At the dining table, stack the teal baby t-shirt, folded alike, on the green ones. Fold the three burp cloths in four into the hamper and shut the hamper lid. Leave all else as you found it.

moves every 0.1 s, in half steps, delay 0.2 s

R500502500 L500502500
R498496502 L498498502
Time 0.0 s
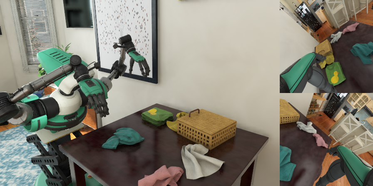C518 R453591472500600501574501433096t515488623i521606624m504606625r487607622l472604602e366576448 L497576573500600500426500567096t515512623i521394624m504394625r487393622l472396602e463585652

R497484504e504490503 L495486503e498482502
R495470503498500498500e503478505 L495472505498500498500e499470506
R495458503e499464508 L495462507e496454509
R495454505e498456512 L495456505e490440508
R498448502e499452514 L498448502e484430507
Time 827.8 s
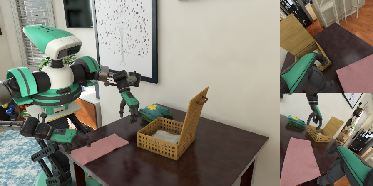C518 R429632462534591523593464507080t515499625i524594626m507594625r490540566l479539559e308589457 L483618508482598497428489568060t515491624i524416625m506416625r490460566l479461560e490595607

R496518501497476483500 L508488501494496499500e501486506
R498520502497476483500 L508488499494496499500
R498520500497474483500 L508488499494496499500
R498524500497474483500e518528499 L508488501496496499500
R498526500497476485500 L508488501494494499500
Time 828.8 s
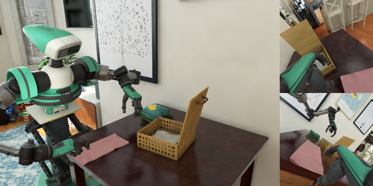C518 R429643463547581537566441546080t515499625i524594626m507594625r490540566l479539559e315605459 L487611508486598484421499562060t515491624i524416625m506416625r490460566l479461560e490593611

R500522500498496498500
L500500502
hold
L500502500
R500502502
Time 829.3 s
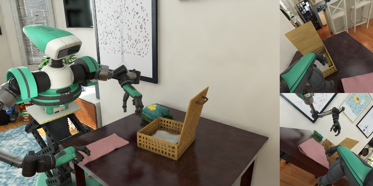C518 R429651463547579539561439550080t515499625i524594626m507594625r490540566l479539559e319610460 L488609508488597479419503559060t515491624i524416625m506416625r490460566l479461560e489592612

R500506502
R502512500
R502514500
R502512502
R502512502
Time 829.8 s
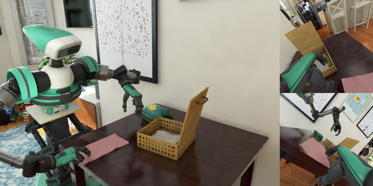C518 R429652463547579539561439550080t515499625i524594626m507594625r490540566l479539559e319611460 L488609508488597479419503559060t515491624i524416625m506416625r490460566l479461560e489592612

R502514502
R502514500
R502512500
R500512502
R500514502
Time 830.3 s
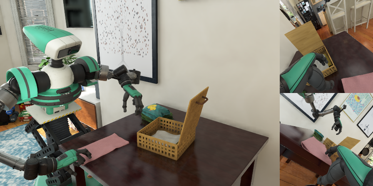C518 R430655463547579539561439550080t515499625i524594626m507594625r490540566l479539559e320613461 L488609508488597479419503559060t515491624i524416625m506416625r490460566l479461560e489592612

R502512502
R502512502
R502512500
R500500500
hold
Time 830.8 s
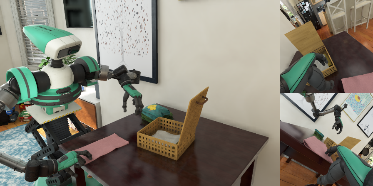C518 R430657464548579539561438550081t515499625i524596625m507596625r490540566l479539559e321614461 L488609508488597479419503559060t515491624i524416625m506416625r490460566l479461560e489592612

R500502500i500498500
Ri500499500
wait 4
Rm499498500
R500504500
hold
R496504497i499499500
R495504493
R492504488m500498500
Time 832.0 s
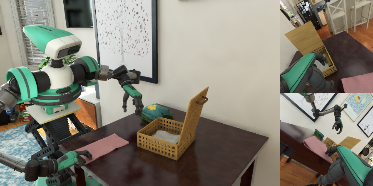C518 R430657464547579539561439550081t515499625i524595625m506595625r490540566l479539559e321614461 L488609508488597479419503559060t515491624i524416625m506416625r490460566l479461560e489592612

R490504488500500500500
R488504488
R488502486
R488504486i501498500m501497500
R488504486
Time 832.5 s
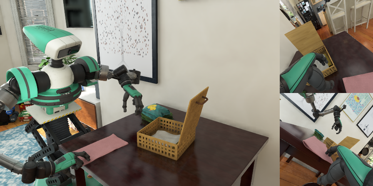C518 R428657461547579539561438550081t515499625i523595625m506595625r490540566l479539559e320613461 L488609508488597479419503559060t515491624i524416625m506416625r490460566l479461560e489592612

R490504490
R493504493m500497501
hold
hold
hold
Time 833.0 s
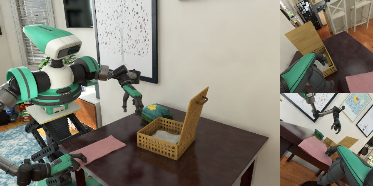C518 R425657458548579539561438550081t515499625i524594625m507595625r490540566l479539559e319613461 L488609508488597479419503559060t515491624i524416625m506416625r490460566l479461560e489592612

hold
Rm499496500
Ri499498501
hold
hold
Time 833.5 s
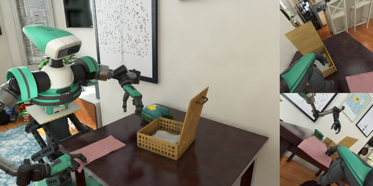C518 R425657458548579539561438550080t515499625i524594625m507595626r490540566l479539559e319613461 L488609508488597479419503559060t515491624i524416625m506416625r490460566l479461560e489592612

hold
hold
R500496500
R500490500500500500500
R500490500503500494500i501500500
